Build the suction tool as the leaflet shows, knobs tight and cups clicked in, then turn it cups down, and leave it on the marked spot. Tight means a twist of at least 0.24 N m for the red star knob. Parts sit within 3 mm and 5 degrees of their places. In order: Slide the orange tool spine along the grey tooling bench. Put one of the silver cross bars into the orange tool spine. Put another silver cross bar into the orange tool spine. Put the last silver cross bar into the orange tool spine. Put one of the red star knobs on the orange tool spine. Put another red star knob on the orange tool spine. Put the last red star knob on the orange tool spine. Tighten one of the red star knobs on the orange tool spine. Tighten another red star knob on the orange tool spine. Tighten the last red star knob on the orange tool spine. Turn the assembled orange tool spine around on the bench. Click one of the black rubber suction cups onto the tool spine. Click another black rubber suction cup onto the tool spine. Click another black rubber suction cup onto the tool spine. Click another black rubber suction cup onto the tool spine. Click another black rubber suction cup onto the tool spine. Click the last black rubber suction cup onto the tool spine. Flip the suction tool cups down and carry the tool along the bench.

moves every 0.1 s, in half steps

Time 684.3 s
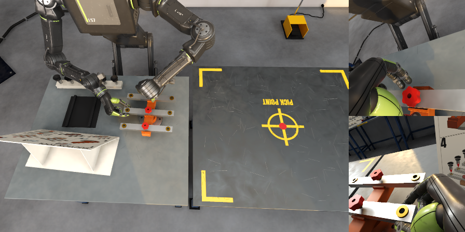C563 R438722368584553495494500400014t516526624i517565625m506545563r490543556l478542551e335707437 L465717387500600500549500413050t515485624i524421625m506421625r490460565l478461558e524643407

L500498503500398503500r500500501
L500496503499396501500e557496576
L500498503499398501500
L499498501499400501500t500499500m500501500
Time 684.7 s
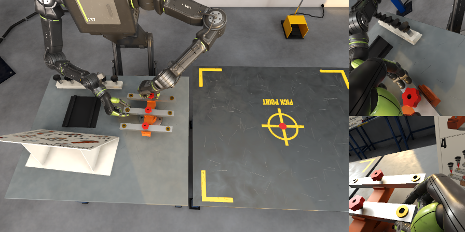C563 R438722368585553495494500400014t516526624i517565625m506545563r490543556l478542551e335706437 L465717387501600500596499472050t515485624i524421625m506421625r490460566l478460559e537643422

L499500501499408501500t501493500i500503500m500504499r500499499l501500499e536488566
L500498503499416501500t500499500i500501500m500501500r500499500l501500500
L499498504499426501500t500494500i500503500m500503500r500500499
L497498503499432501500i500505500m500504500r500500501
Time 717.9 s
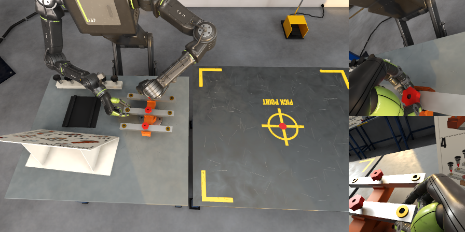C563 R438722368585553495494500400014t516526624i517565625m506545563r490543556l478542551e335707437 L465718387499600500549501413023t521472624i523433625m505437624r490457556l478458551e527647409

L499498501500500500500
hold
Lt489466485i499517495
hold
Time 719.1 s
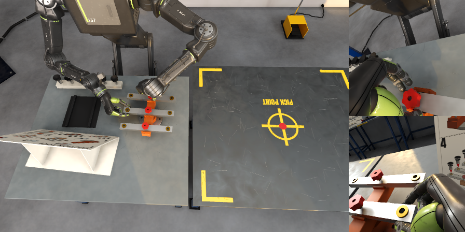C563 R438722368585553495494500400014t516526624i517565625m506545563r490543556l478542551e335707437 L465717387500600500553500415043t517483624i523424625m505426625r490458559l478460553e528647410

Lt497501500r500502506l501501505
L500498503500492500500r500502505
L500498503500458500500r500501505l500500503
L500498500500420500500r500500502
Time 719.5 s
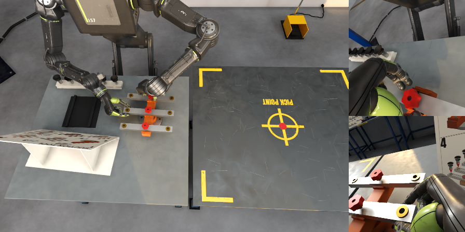C563 R438722368585553495494500400014t516526624i517565625m506545563r490543556l478542551e335707437 L465717387500600500570500429044t515483624i523424625m506424625r490460565l478461558e530647413

L501498501500402500500r500500502l500500502e551488570
L501498501499400501500
L499498501499400501500
L500496503500406503500
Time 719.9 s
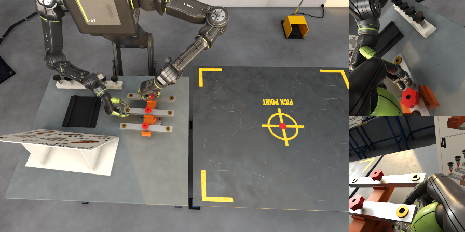C563 R438722368585553495494500400014t516526624i517565625m506545563r490543556l478542551e335707437 L465718387501600500600499495044t515483624i523424625m506424625r490460566l478461559e540645428

L499480504500440503500
L497464500499476501500
L496456479497490500500
L494458458500486500500
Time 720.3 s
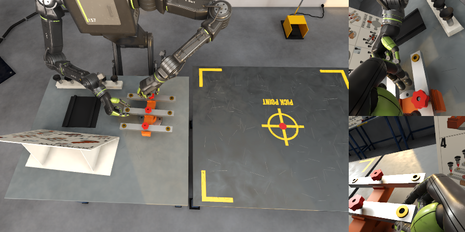C563 R438722368585553495494500400014t516526624i517565625m506545563r490543556l478542551e335707437 L465710384500600499598500517044t515483624i523424625m506424625r490460566l478461559e543643434

L494472435501476501500e486492466
L494488418500470500500e480494455
L494496410500468500500e476500451
L494498410500468500500e474502452
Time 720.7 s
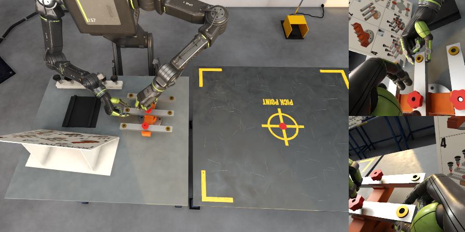C563 R438722368585553495494500400014t516526624i517565625m506545563r490543556l478542551e335707437 L464708366500600501592500539044t515483624i523424625m506424625r490460566l478461559e539642426

L493498411497468500500e471500452
L493498411497468500500e470500453
L494498424499472499500e472498458
L495498442499478499500
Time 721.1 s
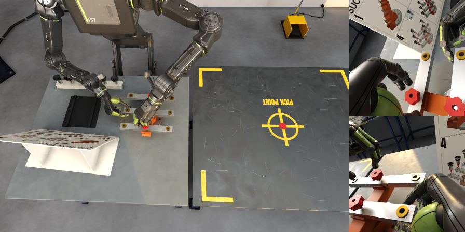C563 R438722368585553495494500400014t516526624i517565625m506545563r490543556l478542551e335707437 L462709348500600501581500558044t515483624i523424625m506424625r490460566l478461559e532641415

L496498467499486499500
hold
hold
L500498503
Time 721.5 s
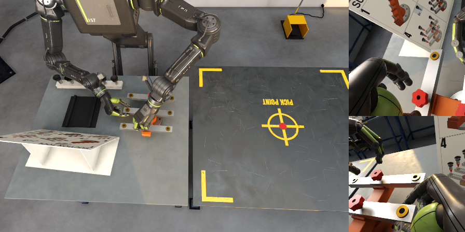C563 R438722368585553495494500400014t516526624i517565625m506545563r490543556l478542551e335707437 L462709345500600500579500562044t515483624i523424625m506424625r490460566l478461559e530641413

hold
L497512503
L493528504
L492536506
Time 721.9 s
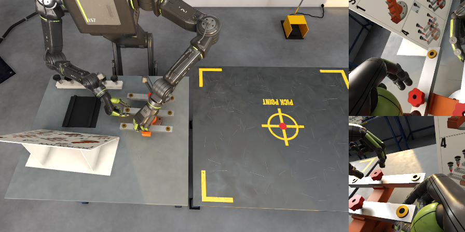C563 R438722368585553495494500400014t516526624i517565625m506545563r490543556l478542551e335707437 L462713345500600500579500561044t515483624i523424625m506424625r490460566l478461559e530643412

L493534504500498500500
L494520503500478500500
L496506504500456500500e504512507
L496498504500442500500e506528511
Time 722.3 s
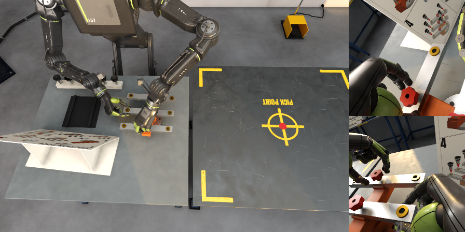C563 R438722368585553495494500400014t516526624i517565625m506545563r490543556l478542551e335707437 L461717346500600501564499577044t515483624i523424625m506424625r490460566l478461559e530645412

L499498504500432500500
L499496501499426501500
L499496499497426500500
L497498500500420500500t500495500i500504500m500504500
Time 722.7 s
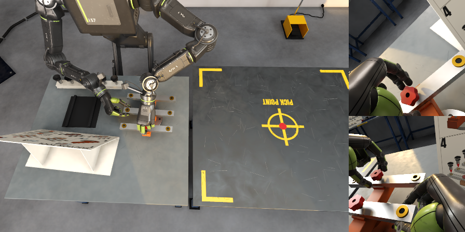C563 R438722368585553495494500400014t516526624i517565625m506545563r490543556l478542551e335707437 L461717345500600500514500599044t515483624i523425625m506424625r490460566l478461559e528651412

L497498500500408500500
L497496503500418500500i500504500
L497496503499448499500t500497500i500504500m500504500
L499498501500476497500t500497500i500504500
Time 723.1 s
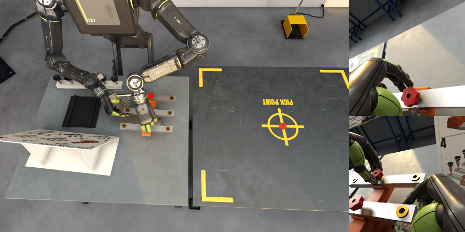C563 R438722368585553495494500400014t516526624i517565625m506545563r490543556l478542551e335707437 L461717345500600499465501594033t515478624i523430625m506429625r490460566l478461559e520657405

L499500501501496499500i500504500m500504500e493496493
L500498503501524499500t500497500i500499500m500504500e514486508
L500498503501566499500t500497501m500504501
L499498504500590500500m500504501
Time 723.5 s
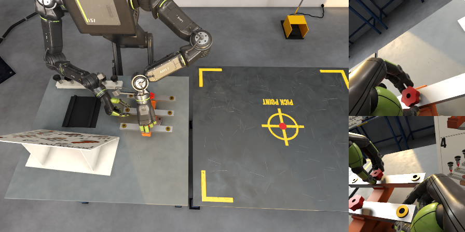C563 R438722368585553495494500400014t516526624i517565625m506545563r490543556l478542551e335707437 L461717345501600500495500600029t516475625i523429625m506433626r490460566l478461559e523654408

L497498503500594500500t500499500i500502500m501500500e541468535
L497498503500588500500t500492498i500506499m500504498r500500498l501500499
L494496503499578501500t501485495i499510498m500507496r500500497l501500497e514470511
L494496503499568501500t501483494i499511497m500509496
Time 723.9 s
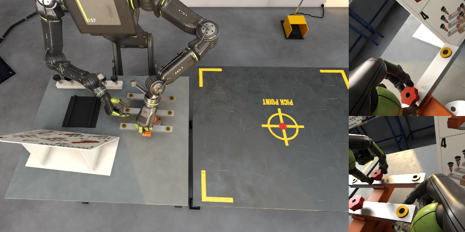C563 R438722368585553495494500400014t516526624i517565625m506545563r490543556l478542551e335707437 L461717345501600500554499584025t515472624i524430625m506433625r490460564l479461558e530648413

Rt503535485i504468486 L496496504500562500500t502482494i499512497m500511496r500500497l501500497
L496494504500560500500t502483495r500500497
L496494504501562501500l500500498
L496494504501562501500r500500497l500500498e483506480
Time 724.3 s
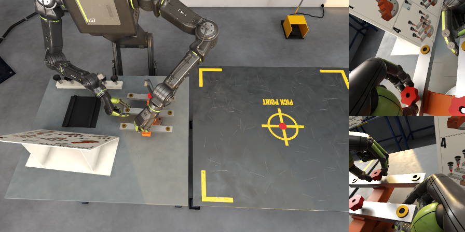C563 R438722368585553495494500400014t516527624i517565625m506545563r490543556l478542551e335707437 L461717345500600500586500552025t515472624i524431625m506433625r490460561l479460555e529647412

L496496504500566500500
L496496507500578500500r500499497l500499498
L496496507501590501500
L494496509503600500500
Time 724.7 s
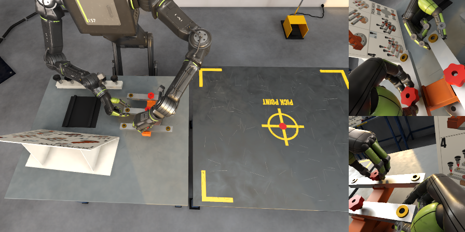C563 R438722368584553495494500400014t516527624i517565625m506545563r490543556l478542551e335707437 L461717344500600499600500493025t514472624i524432625m506434625r490459558l478460553e522651405

L494496509501604499500t503482495r500499498l500499498e415508435
L494496509501606499500e404500438
L496496510501606499500e395498441
L496498510503606497500t504480494i498508498m500508497r500498499e389496450
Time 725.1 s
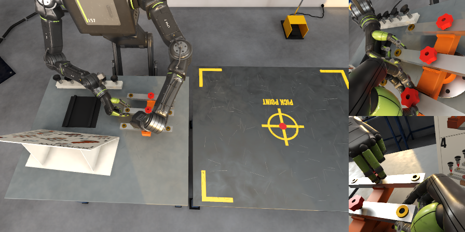C563 R438722368585553495494500400014t516527624i517565625m506545563r490543556l478542551e335707437 L461717344499600499566500425025t514474624i524434625m506435625r490459556l478459551e502652392

L497496508501598496500t503485496i499506499m500506498r500499500
L497496508501566496500t501494499i500502500m500501500
L499496510501528499500t499500500i501499500m500498500r500501500
L500496508501506499500t499502500i500496500m500496500r500501500
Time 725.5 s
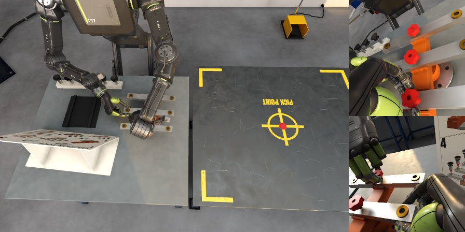C563 R438722368585553495494500400014t516527624i517565625m506545563r490543556l478542551e335707437 L461717345499600500531500405029t515477625i524433625m505435625r490458556l478459551e490651387

L500498506501488499500t499503499i500494500m500494500
L499498504501452499500t500509499i500490500m500488500r500500503l501502502
L500498503501416499500t500509499i500492500r500501504l501502505e572504529
L504498501500400500500t501506500m501493500r500501507l500501504
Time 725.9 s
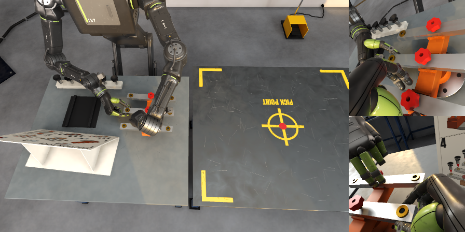C563 R438722368585553495494500400014t516527624i517565625m506545563r490543556l478542551e335707437 L461717345500600500568500427048t514486624i524423625m506423625r491459560l479461554e498652390

L501496501500396500500t501501500l500501503
L501496501501394501500i500499500r500500504l500500502e595498558
L500494500500396503500
L499496501499396501500r500500502l500500502
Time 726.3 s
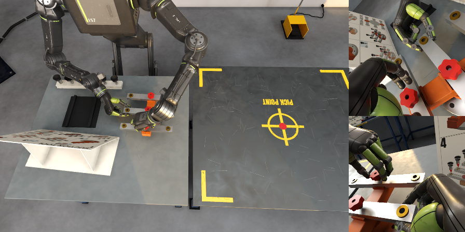C563 R438722368585553495494500400014t516527624i517565625m506545563r490543556l478542551e335707437 L461717345501600500600499496049t515486624i524422625m506422625r491460564l478461557e518651402

L499496501499398501500e561468549
L499496501499414501500l500500502
L497496503499432501500
L497496503499440501500
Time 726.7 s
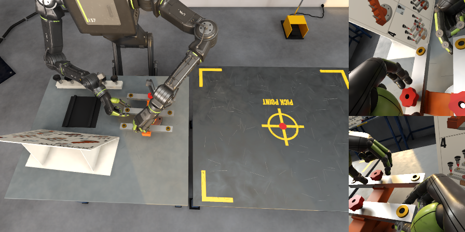C563 R438722368585553495494500400014t516527624i517565625m506545563r490543556l478542551e335707437 L461717345501600500584499554049t515486624i524422625m506422625r491460566l478461559e528645410

L499496501499442501500l501500501
L497498503500442503500e509506511
L497498503501442501500e507532513
L499498504500440500500t500497500i500503500m500502500e501546510
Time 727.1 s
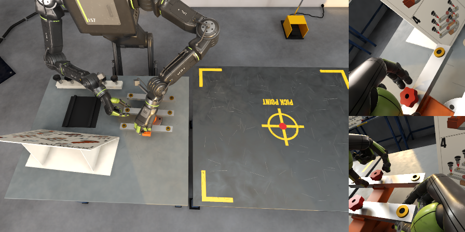C563 R438722368585553495494500400014t516527624i517565625m506545563r490543556l478542551e335707437 L461717346500600501554499584049t515486624i524422625m506422625r491460566l479461560e530646413

L499498501500428500500t500495500i499502500e492556503
L500498500500412500500t500497500i500503500m500503500
L497498500500402500500t500496500i500505500m500504500
L497496500499400499500t500496500m500504500
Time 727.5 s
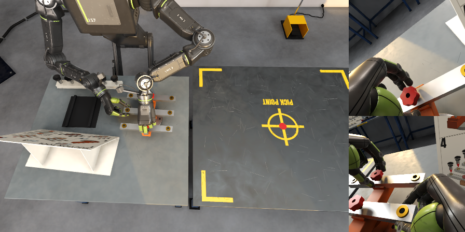C563 R438722368585553495494500400014t516527624i517565625m506545563r490543556l478542551e335707437 L461717345499600500490499600040t515481624i524427625m506426625r491460566l479461560e526656411

L497498503499424499500i500504500m500504500
L497498503499460499500t500497500i500504500m500504500
Rt505534486 Lt500497500i500504500m500504500
L499498501501504499500i500504500m500504500
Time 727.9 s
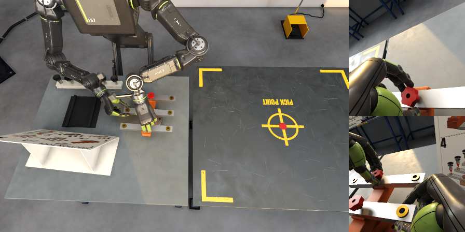C563 R438722368585553495494500400014t516527624i517565625m506545563r490543556l478542551e335707437 L461717345500600499464501593032t516477624i524431625m506431625r491460566l479461560e519660406

L499498501501540499500t499497500i500499500m500504500
L499498501501580499500t499497500m500499500e547470535
L499498504500596500500t500497500
L499498504500594500500t500496500e537466531
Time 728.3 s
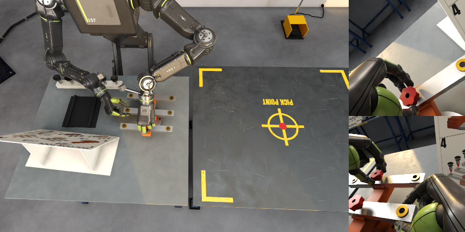C563 R438722368584553495494500400014t516527624i517565625m506545563r490543556l478542551e335707437 L461717346501600501520499598030t515474624i524429625m506430625r491460566l479461560e527655412

L499496501500586500500
L497496500499574501500t500500501e511470506
L499496501499566501500t500494499i499504499m500504499l500500499
L500496500499562501500t501487496i499507498m500507498r500500497l500500497
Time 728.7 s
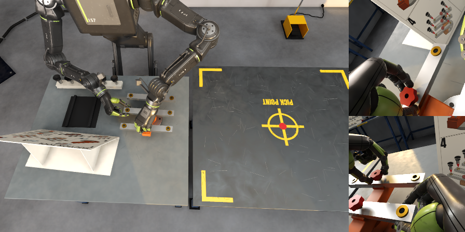C563 R438722368585553495494500400014t517527624i517565625m506545563r490543556l478542551e335707437 L461717346501600500564499577029t515473625i524430625m506430625r491460566l479461559e530649414

L500496500500564500500t501482494i499509498m500509497
L497496500500566500500t500488496i499506499m500506498l501500497
L496496501500568500500t500486496i499507499m500507498r499500497l501499498e479510479
L496496501500578500500t500484495m500508497l501499498
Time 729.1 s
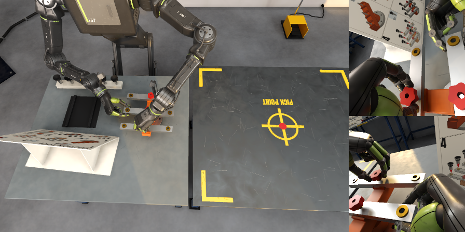C563 R438722368585553495494500400014t517527624i517565625m506545563r490543556l478542551e335707437 L461717345500600500595499531026t516472624i524431625m506431625r490460562l479460555e527650410

L494496503500590500500m500508498r500500497l500500498
L496496504499598501500t499488497i499505499m500506499r500499497l500500498
L494496506500602500500t499485496i499506499m500506498l500500498e421508438
L494498506500606497500t500483495m500507497r500499497l500499498e405496434
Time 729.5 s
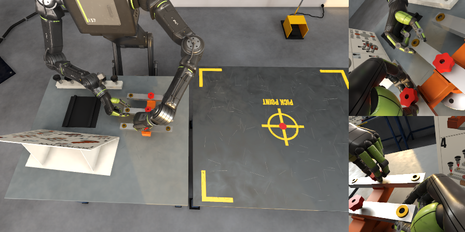C563 R438722368584553495494500400014t517527624i517565625m506545563r490543556l478542551e335707437 L461717345499600500592501460026t515473624i523432625m506431625r490459559l479460553e514654400

L494498506500606497500t500481494i499506498m500508497e395496438
L493498507500606497500r500499498l500499499e392496447
L494498509500604497500m500507498l500499499e397494457
L494496509501570499500
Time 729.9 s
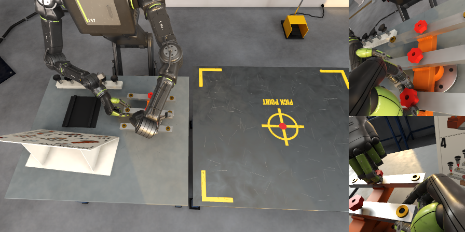C563 R438722368585553495494500400014t517526624i517565625m506545563r490543556l478542551e335707437 L461717345499600499546500411025t515473624i523433624m506433624r490458557l478459552e493652389

L494496509501530499500i500504499m500505498r499499499
hold
hold
hold
hold
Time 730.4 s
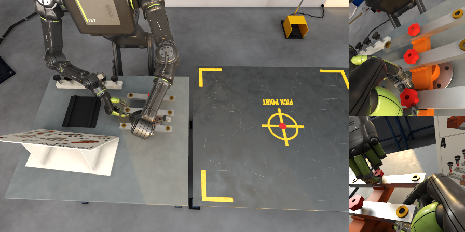C563 R438722368585553495494500400014t517526624i517564625m506545563r490543556l478542551e335707438 L461717345499600500534500406026t515473624i524433624m506433624r490458556l478458551e490652388

hold
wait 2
L497498506500504497500t500489497i500502500m500503499
L497498506500506497500t500499500i500501500m500501500
L497498506501502499500t500502500i500498500m500498500
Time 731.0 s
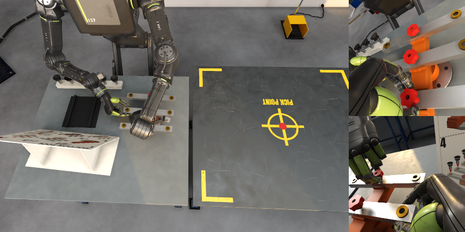C563 R438722368585553495494500400014t517526624i517565625m506545563r490543556l478542551e335707438 L461717345499600500532500405028t516475624i524433625m506432625r490458556l478458551e489652387

L499498507501490499500t499504500i500496500m500496500
L499498504500452497500t499509499i500490500m500490500r500501502l500501501
L501498501500416500500t499510500r500501504l501502503
L504498501500400500500i500493501m500494501l501502505e595506541
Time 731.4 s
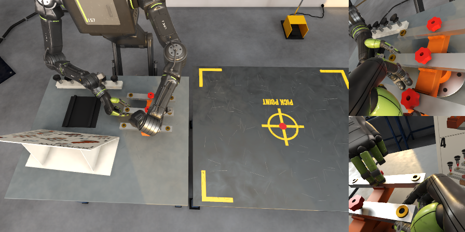C563 R438722368585553495494500400014t517526624i517564625m506545563r490543556l478542551e335707437 L460717345500600500568500427047t515485624i524424625m506423625r490459559l478460553e497654391

L504498501500396500500t500503500r500501507
L501498501500396500500t500499500m500499500r500501505e595498558
L501498501500396503500r500501505l500500502
L501498501500396503500r500500502
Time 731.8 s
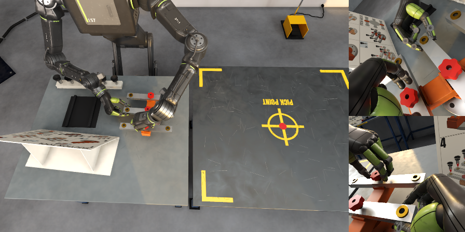C563 R438722368585553495494500400014t517526624i517564625m506545563r490543556l478542551e335707437 L461717345500600500600500496049t515485624i524422626m506422625r490460565l479461557e518653402

L501496501499398501500l500500502e562470551
L499496501499414501500r500500501
L499496501499430501500l500500502
L499500501500438500500
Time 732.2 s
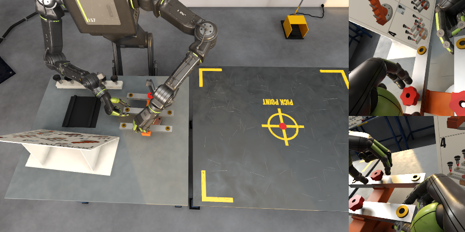C563 R438722368585553495494500400014t517526624i517564625m506545563r490543556l478542551e335707437 L461717345501600500584499554049t515485624i524422626m506422625r490460566l478461559e528647411

L497498503499440501500
L497498503499440501500l501500500e510514516
L499498504500440500500e504536513
L500500503500434500500t500498500i500501500e497550508
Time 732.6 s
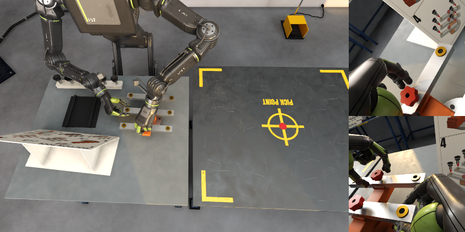C563 R438722368585553495494500400014t517526624i517564625m506545563r490543556l478542551e335707437 L461717346500600500552499586049t515485624i524422626m506422625r490460566l479461559e530649414

L499498501500418500500t500493500i499504500m500503500r500500499l500500499e484572504
L500496500500402500500t500495500i500506500m500504501r500499500l500500501
L500498500500396500500t500495500i500506500m500504501r500499500
L497498500499408499500t500496500i500506500m500505500r500500501l500500501
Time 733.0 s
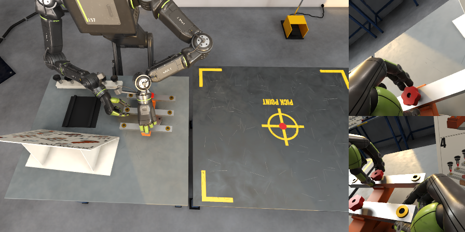C563 R438722368584553495494500400014t517526624i517564625m506545563r490543556l478542551e335707437 L461717345499600500483500599038t515479624i524428626m506426626r490459566l479461560e524662411

L496498501499440499500t500496500i500506500m500506500
L497498503500470500500t500496500i500506500m500506500
L500498503501492499500t500496500i500506500m500505500r500500499
L500500503501518499500t500496500i500501500m500506500
